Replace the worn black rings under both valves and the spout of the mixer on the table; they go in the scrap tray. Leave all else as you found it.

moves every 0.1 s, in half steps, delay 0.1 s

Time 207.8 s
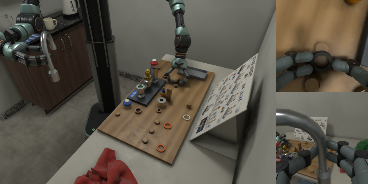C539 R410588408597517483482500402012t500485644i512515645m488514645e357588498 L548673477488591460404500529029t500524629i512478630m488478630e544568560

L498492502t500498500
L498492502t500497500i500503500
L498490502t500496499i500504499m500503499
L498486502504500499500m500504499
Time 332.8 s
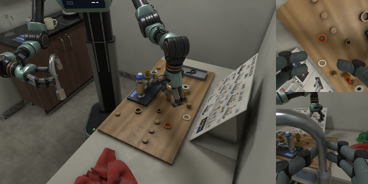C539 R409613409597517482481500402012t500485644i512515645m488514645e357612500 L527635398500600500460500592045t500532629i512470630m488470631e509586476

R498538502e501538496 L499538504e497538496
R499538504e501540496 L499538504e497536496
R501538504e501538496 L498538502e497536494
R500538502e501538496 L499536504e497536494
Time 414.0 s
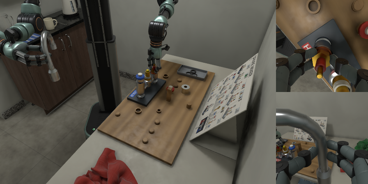C539 R409587409597517482481500402012t500485644i512515645m488514645e357588499 L516650480498600504521505402020t500519644i512483645m488481646e537579554

L496498503500546500500t500470485i500520492
Lt500473487i500517493m500523490
Lt500470485i500519492m500526489
hold
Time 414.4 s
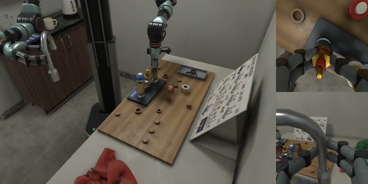C539 R409588409597517482481500402012t500485644i512515645m488514645e357588499 L516650480499600505492505400020t500519644i512484645m488481646e536580554

Lt500481492i500512496m500516494
L496496503498496500500t500497499i500502499m500503499
L496498503498494500500t500501500i500499500m500499500
L496498503500494500500t500502500i500498500m500498500
L496498503500482500500t500503500i500497500m500497500
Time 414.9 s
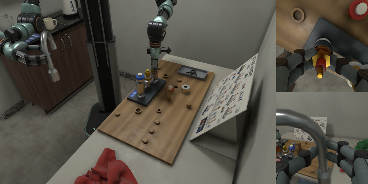C539 R409587409597517482481500402012t500485644i512515645m488514645e357588499 L516650480499600505494505400023t500521645i512482646m488480646e536580554

L498498502500458500500t500506500i500492500m500494500
L498498502498430500500t500508500i500489501m500493500
L498498502498406500500t500506500i500489501
L501496504500392500500i500495501m500497500
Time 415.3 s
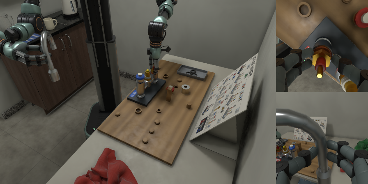C539 R409588409597517482481500402012t500485644i512515645m488514645e357588499 L515650480498600504522505403034t500527645i512476646m488474647e537579554

L501496504500388500500i500499500
L501498504500388500500
L501498504500388500500
L501498504500388500500
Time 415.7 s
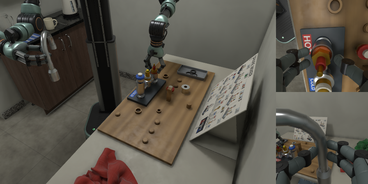C539 R409587409597517482481500402012t500485644i512515645m488514645e357588499 L516650480495600501590505457041t500530645i512471647m488472647e540575555

L499498504500386500500
L499498504500384500500
L498498502500386500500
L498496502500386500500
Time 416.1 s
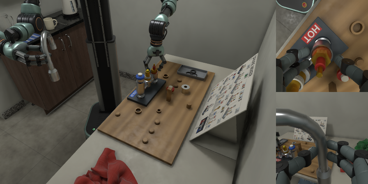C539 R409587409597517482481500402012t500485644i512515645m488514645e357588499 L516650481496600498596505527041t500530645i512471646m488472647e541574556

L497498505500386500500
L497498505500388500500
L496498503498386500500
L498496502498388500500
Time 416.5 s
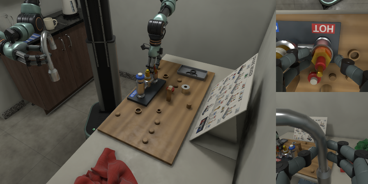C539 R409587409597517482481500402012t500485644i512515645m488514645e357588499 L516650481499600496545504589041t500530645i512471646m488472647e540574557

L498498502500386500500
L498498502500384500500
L498498502500386500500
L498498500500392500500
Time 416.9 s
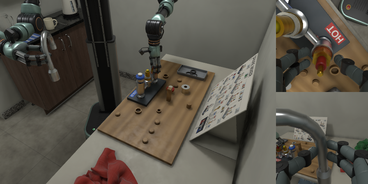C539 R409587409597517482481500402012t500485644i512515645m488514645e357588499 L516650481503600496466505594041t500530645i512471646m488472647e538577558

L498498500500404500500
L498498502500424500500
L498498502500458500500
hold
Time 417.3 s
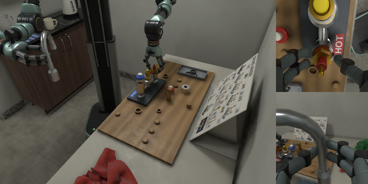C539 R409587409597517482481500402012t500485644i512515645m488514645e357588499 L515650481504600498414505551041t500530645i512471646m488472647e535580557

hold
Lt500498500i500502500m500502500
L498496502500506498500t500490500i500511500m500511500
L498496502500508498500t500489500i500512500m500512500
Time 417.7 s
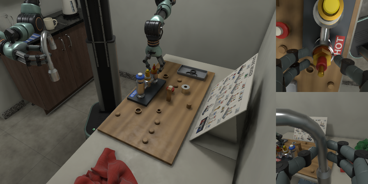C539 R409587409597517482481500402012t500485644i512515645m488514645e357588499 L515650481505600499411505546040t500529645i512472646m488472647e535580557

L498498502498506500500t500489500i500512500m500512500
L498498502500506500500t500497499i500502499m500502499
L500498502500506500500t500483493i500511495m500512495
L500500502500506500500t500470483i500523489m500523488
